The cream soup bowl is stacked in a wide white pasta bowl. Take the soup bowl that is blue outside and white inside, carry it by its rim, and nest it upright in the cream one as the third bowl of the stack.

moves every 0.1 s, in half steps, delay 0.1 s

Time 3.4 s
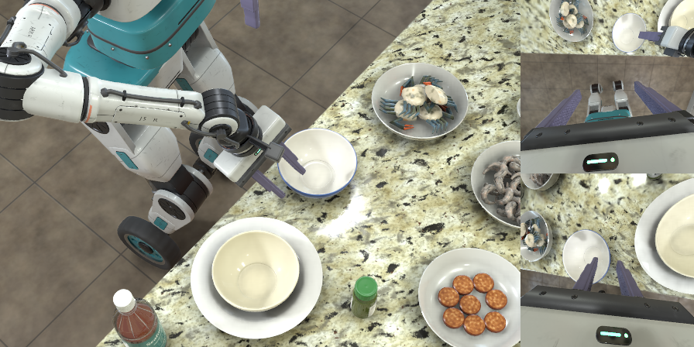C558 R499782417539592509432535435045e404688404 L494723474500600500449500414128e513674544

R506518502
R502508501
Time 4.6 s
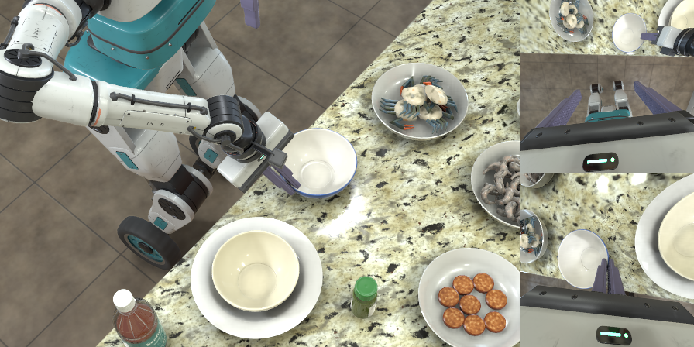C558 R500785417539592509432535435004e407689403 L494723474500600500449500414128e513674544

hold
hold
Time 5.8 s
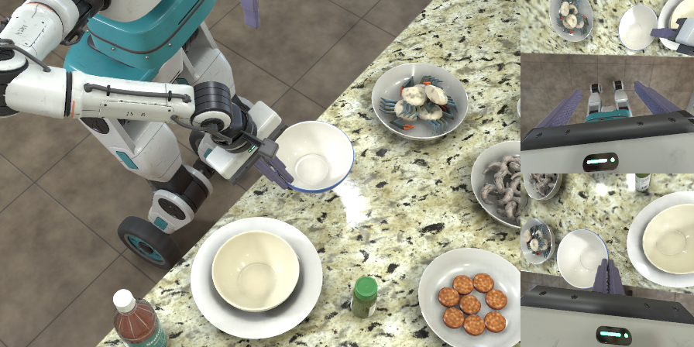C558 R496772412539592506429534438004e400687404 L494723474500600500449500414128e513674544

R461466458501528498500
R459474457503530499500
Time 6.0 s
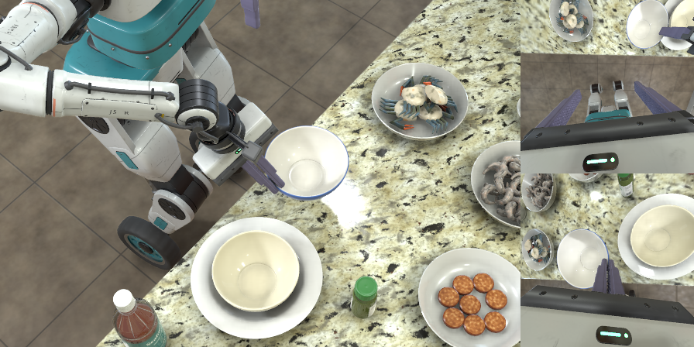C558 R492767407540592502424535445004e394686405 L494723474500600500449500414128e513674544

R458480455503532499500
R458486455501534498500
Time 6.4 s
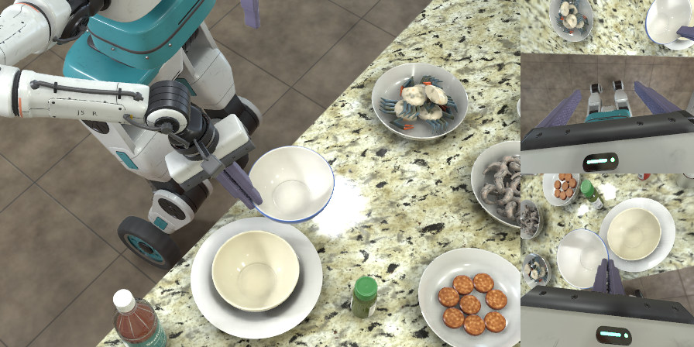C558 R483764397540591493413535467004e383687406 L494723474500600500449500414128e513674544

R462496456500532500500
R462498454501532498500
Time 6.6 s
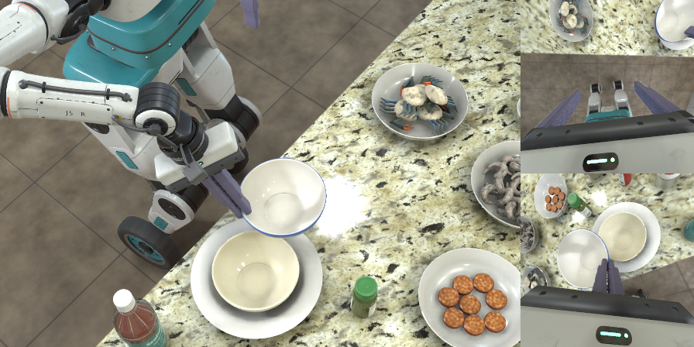C558 R478763392538592488409535478004e380688407 L494723474500600500449500414128e513674544

R465498453501528498500
R468500456501524498500
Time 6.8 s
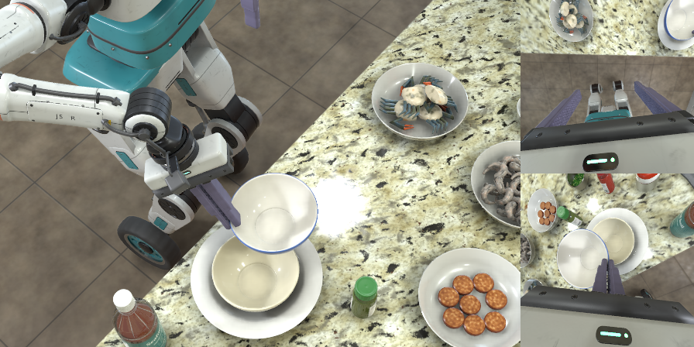C558 R474763387537592483407535489004e377689407 L494723474500600500449500414128e513674544

R473504460499520497500
R478504464498512499500
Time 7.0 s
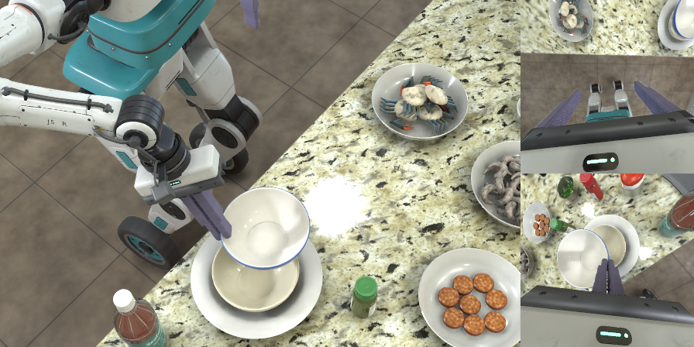C558 R471764382535592481407535498004e374690407 L494723474500600500449500414128e513674544

R481502469500506500500
R486502477
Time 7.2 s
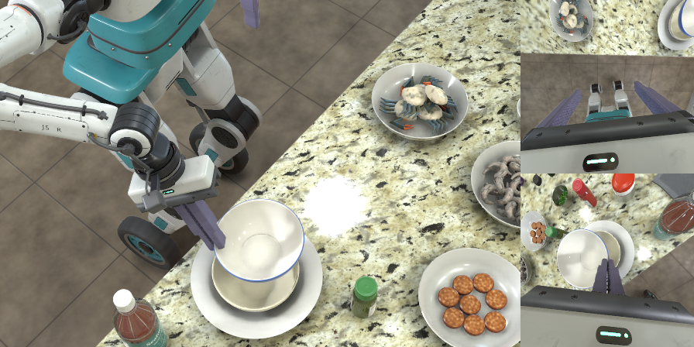C558 R469764379534592479406535500004e373691407 L494723474500600500449500414128e513674544

R491502482499502497500
R495500490
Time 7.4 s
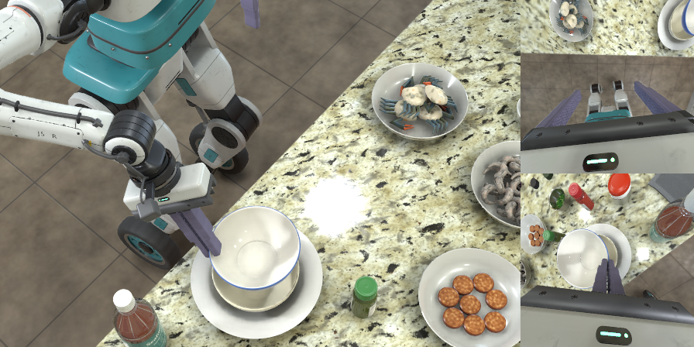C558 R467765376534592479406535502004e372693407 L494723474500600500449500414128e513674544

hold
hold
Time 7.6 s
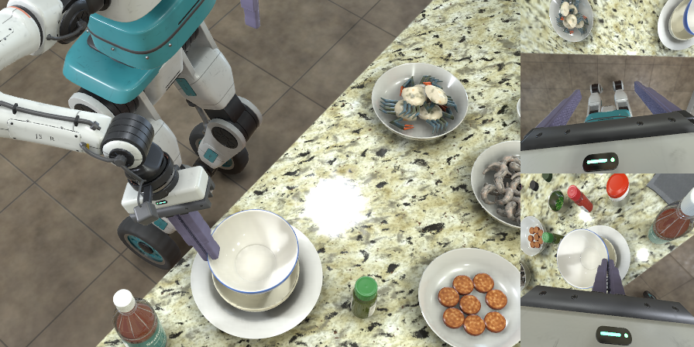C558 R466765375534592478406535502004e371694407 L494723474500600500449500414128e513674544

hold
hold
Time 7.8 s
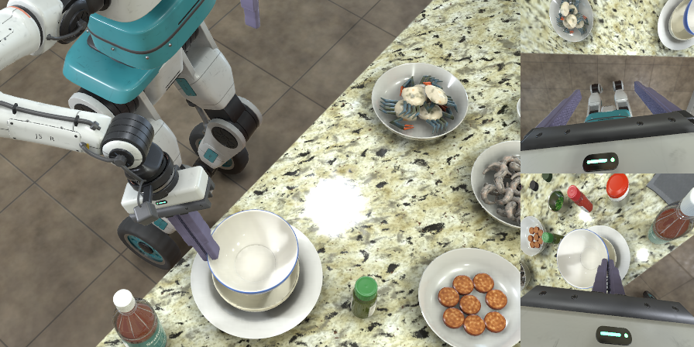C558 R466765375534592478406535502004e371694407 L494723474500600500449500414128e513674544

hold
R502496501
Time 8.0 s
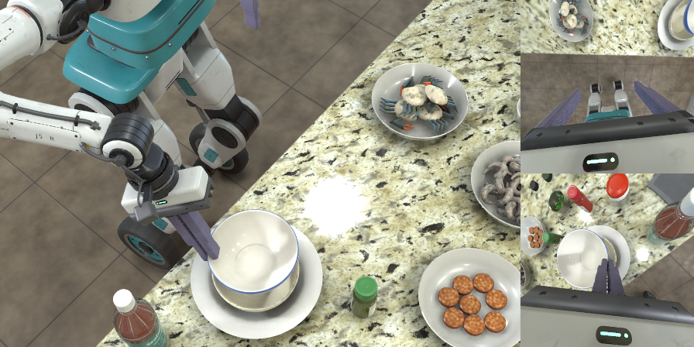C558 R467765375534592478406535502004e371694407 L494723474500600500449500414128e513674544

hold
hold
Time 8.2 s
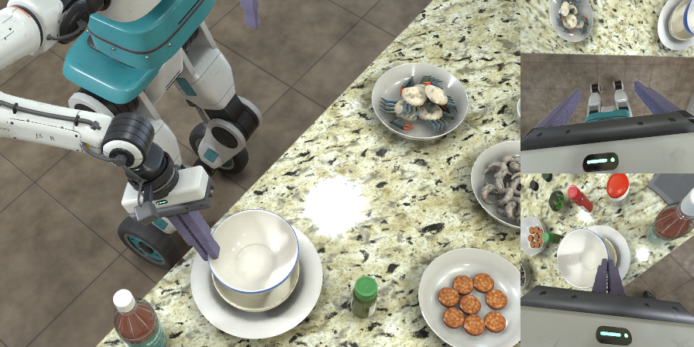C558 R467765375534592478406535502004e371694407 L494723474500600500449500414128e513674544

hold
R500508500
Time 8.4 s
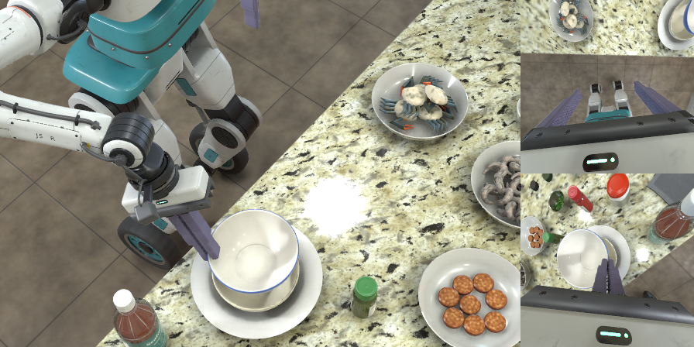C558 R467765375534592478406535502004e371694407 L494723474500600500449500414128e513674544

R500520500
R500532500500500500500
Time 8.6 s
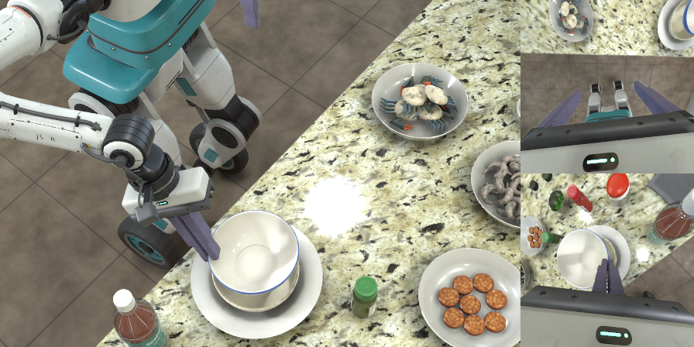C558 R467767375534592478406535502004e371694407 L494723474500600500449500414128e513674544

R502536501499500502500
R502532501
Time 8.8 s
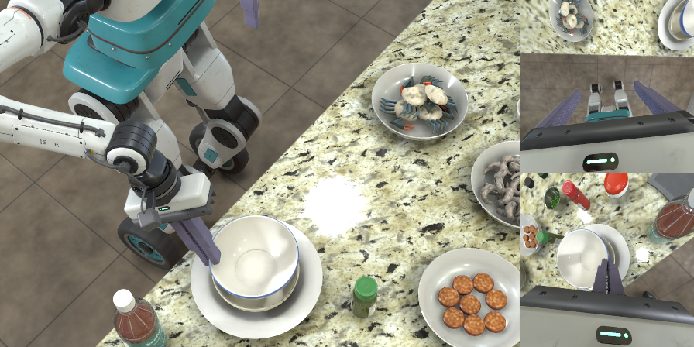C558 R467771374533592478406534502004e372695406 L494723474500600500449500414128e513674544

R499528502500500500500
R499524502
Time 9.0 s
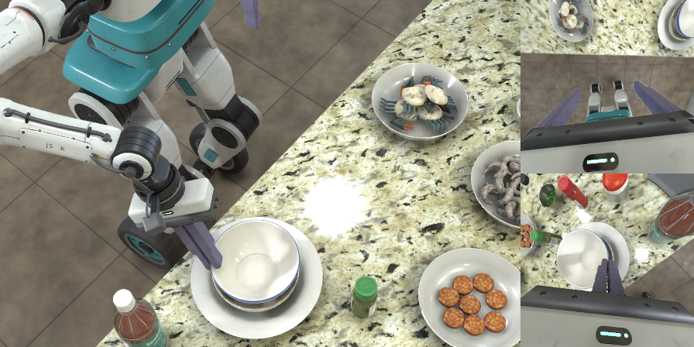C558 R467775374532592478406533502004e373695406 L495723474500600500449500414128e513674544

R500518500
R502510501
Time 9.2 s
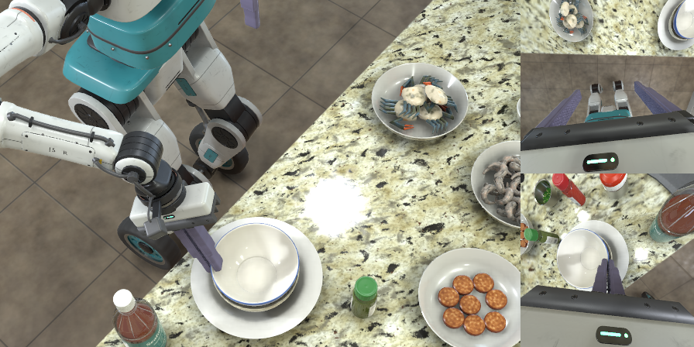C558 R467777375532592478406533502004e374695405 L494723474500600500449500414128e513674544

R502504501
R500500500
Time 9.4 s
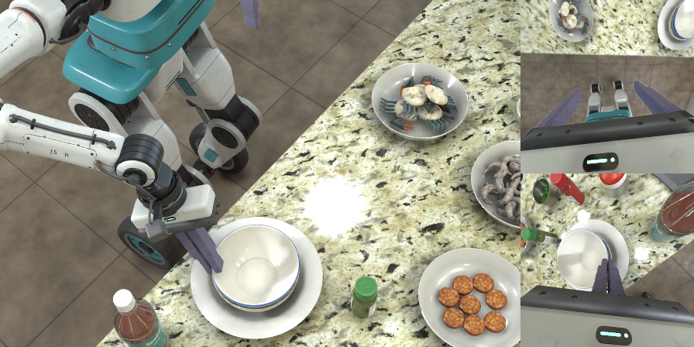C558 R467779375532592478406533502004e374696405 L494723474500600500449500414128e513674544

hold
hold
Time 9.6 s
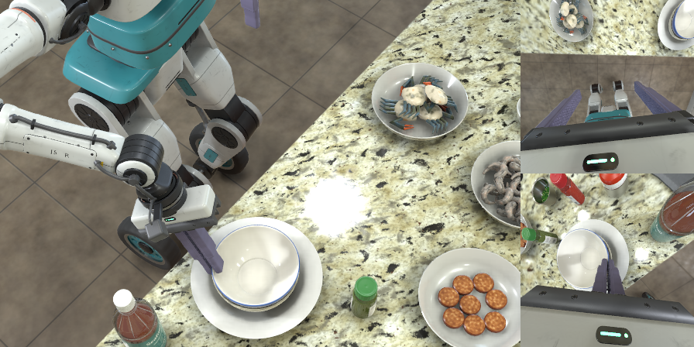C558 R467779375532592478406533502004e375696405 L494723474500600500449500414128e513674544

hold
R502502501500500500525
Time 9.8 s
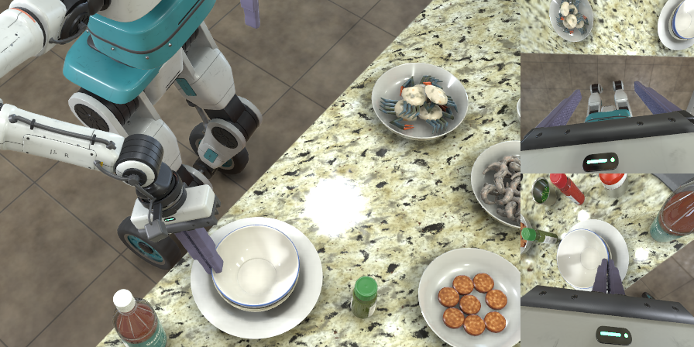C558 R467779375532592478406533502004e374696405 L494723474500600500449500414128e513674544

hold
hold
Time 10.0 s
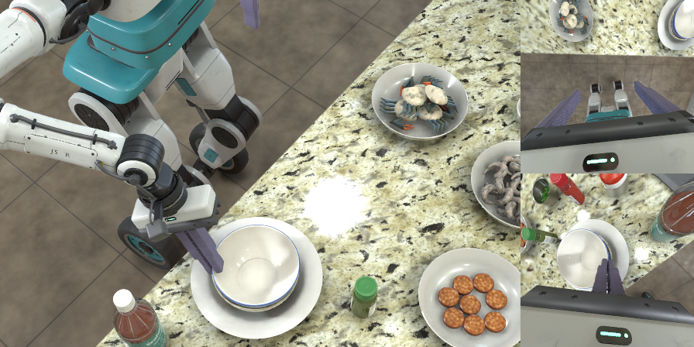C558 R467779375531592478406533502004e375696405 L494723474500600500449500414128e513674544

hold
hold
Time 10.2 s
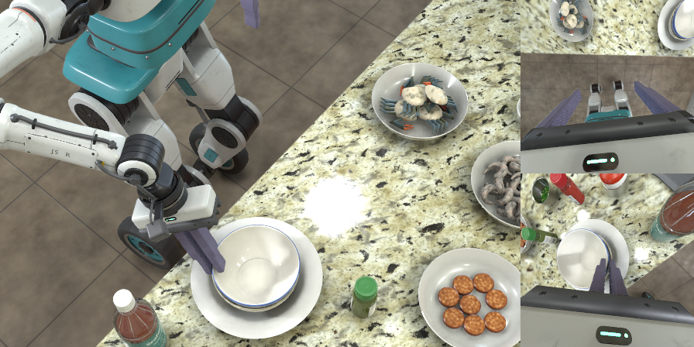C558 R467779375532592478406533502020e375696405 L494723474500600500449500414128e513674544

hold
R497490501
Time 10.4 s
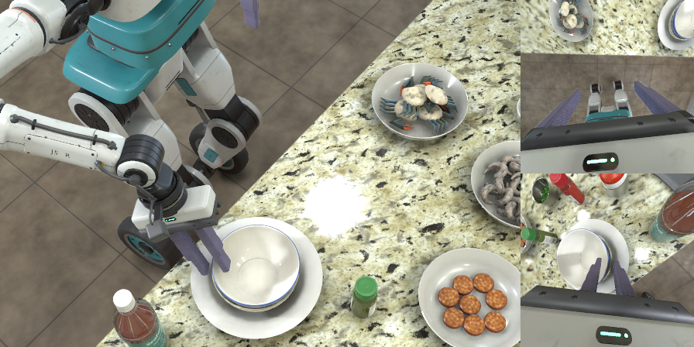C558 R467779375532592478406533502029e375696405 L494723474500600500449500414128e513674544

R492476506
R485460514
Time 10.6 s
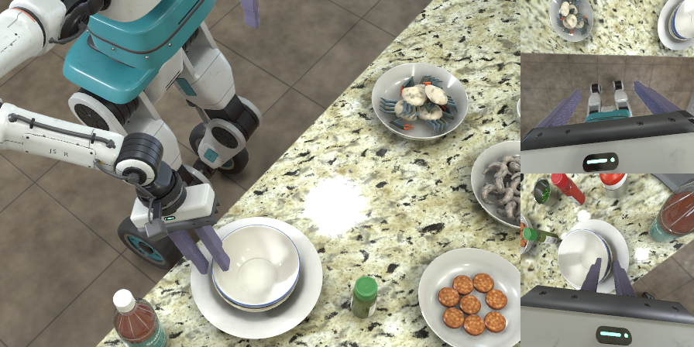C558 R466777375532592478406533502029e374696405 L494723474500600500449500414128e513674544

R482446524
R481434534500500500517e470484522
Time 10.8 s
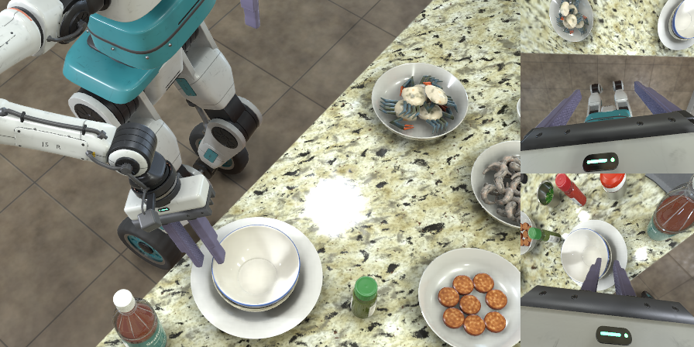C558 R465772377532592478406533502029e371696406 L494723474500600500449500414128e513674544

R477424545
R478426550
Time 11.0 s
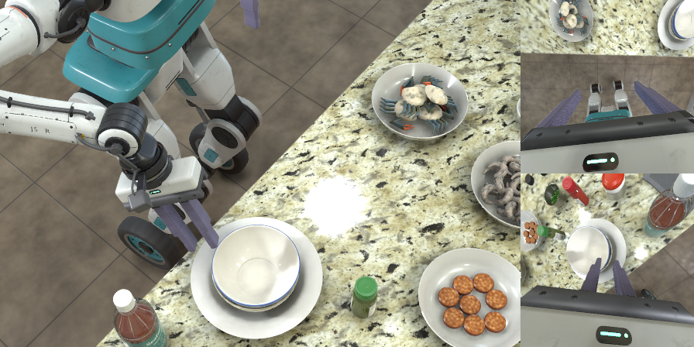C558 R462764381533592478406534502029e368695408 L494723474500600500449500414128e513674544

R481438546
R485454539501500503500
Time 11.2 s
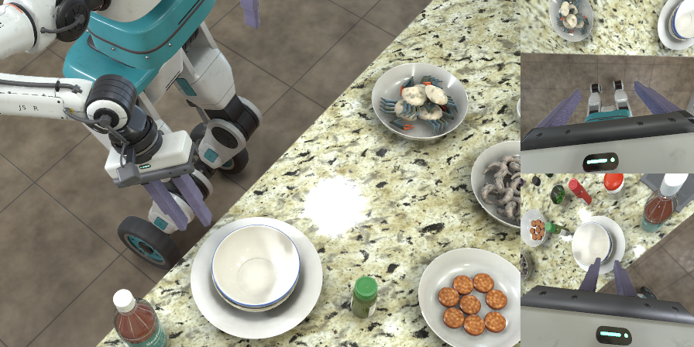C558 R460756387533592478406534502043e364693411 L494723474500600500449500414128e513674544

R490468530
R496480520
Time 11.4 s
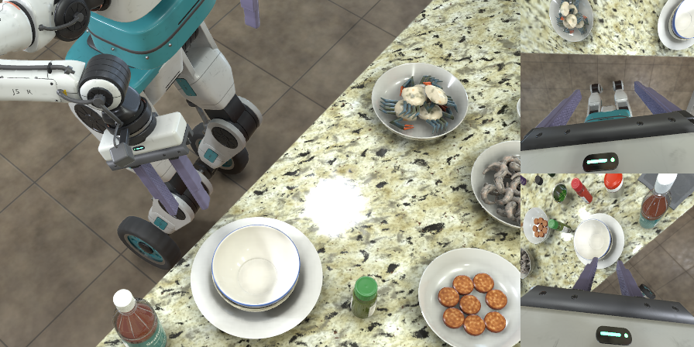C558 R459753390532592478406533502046e362691413 L494723474500600500449500414128e513674544

R498492508
hold
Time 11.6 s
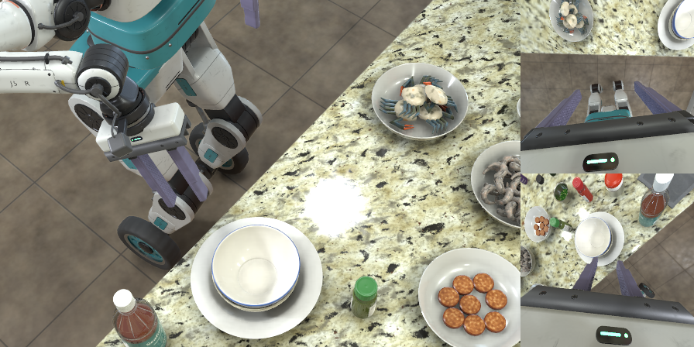C558 R458750392532592478406533502046e362690414 L494723474500600500449500414128e513674544

hold
hold
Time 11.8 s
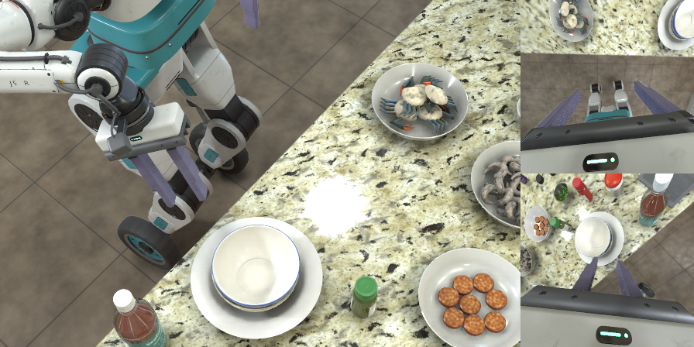C558 R458750392532592478406533502046e362690414 L494723474500600500449500414128e513674544

hold
hold
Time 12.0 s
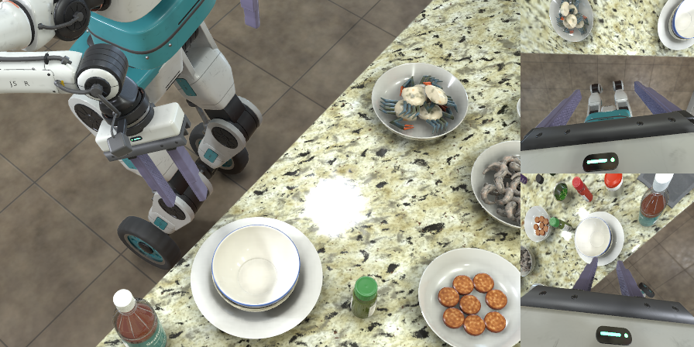C558 R458750392532592478406533502046e362690414 L494723474500600500449500414128e513674544

hold
hold
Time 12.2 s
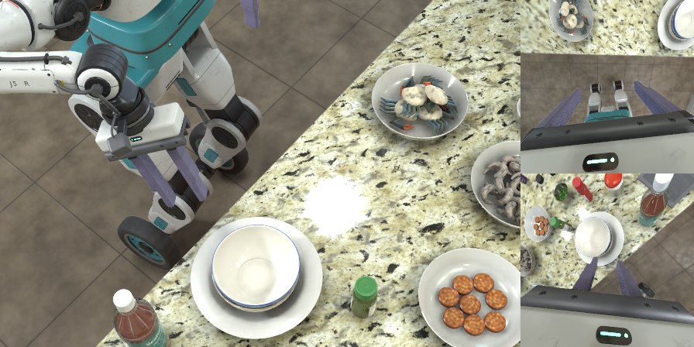C558 R458750392532592478406533502046e362690414 L494723474500600500449500414128e513674544

hold
hold
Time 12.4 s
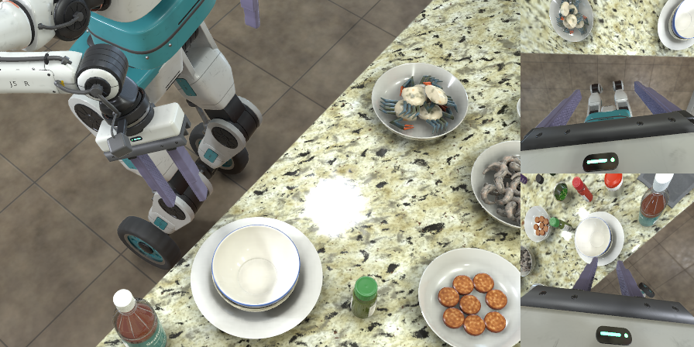C558 R458750392532592478406533502046e362690414 L494723474500600500449500414128e513674544

hold
hold
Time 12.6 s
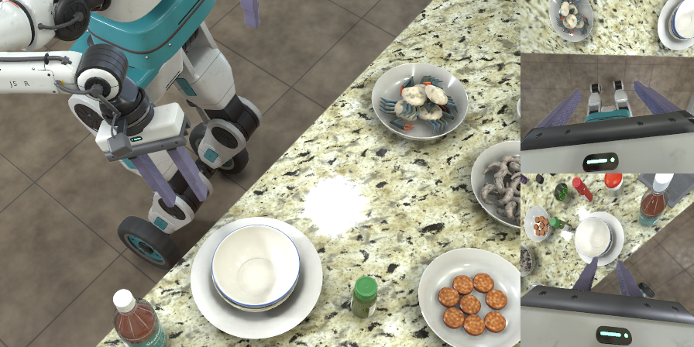C558 R458750392532592478406533502046e362690414 L494723474500600500449500414128e513674544

hold
hold
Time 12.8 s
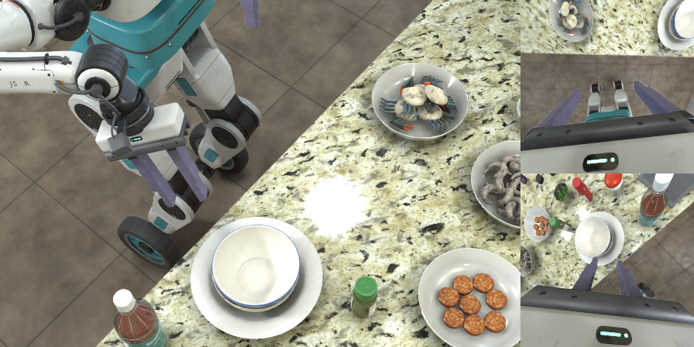C558 R458750392532592478406533502046e362690414 L494723474500600500449500414128e513674544

hold
hold
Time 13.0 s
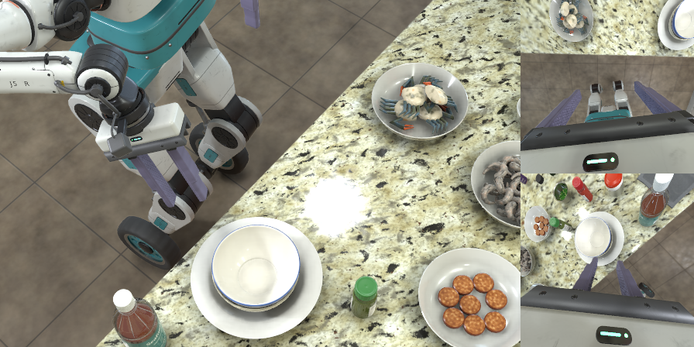C558 R458750392532592478406533502046e362690414 L494723474500600500449500414128e513674544

hold
hold
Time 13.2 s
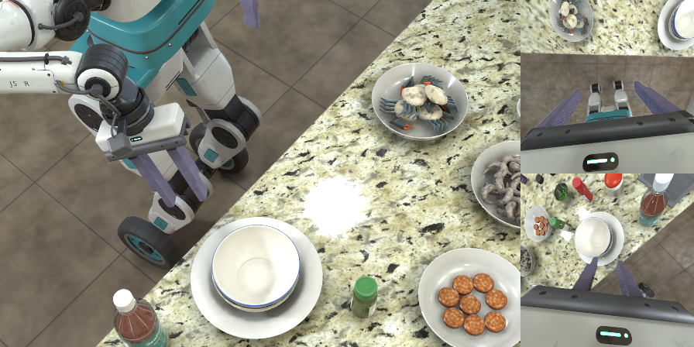C558 R458750392532592478406533502046e362690414 L494723474500600500449500414128e513674544

hold
hold
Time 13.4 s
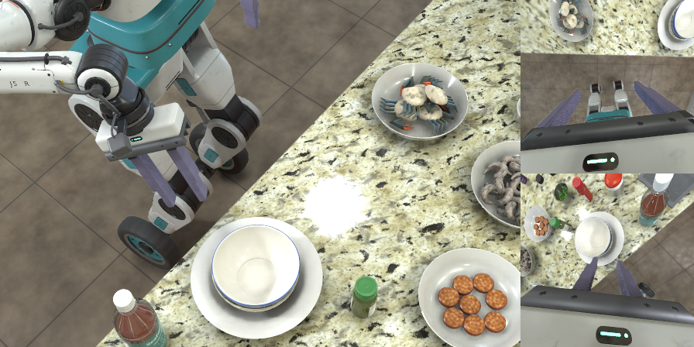C558 R458750392532592478406533502046e362690414 L494723474500600500449500414128e513674544

done
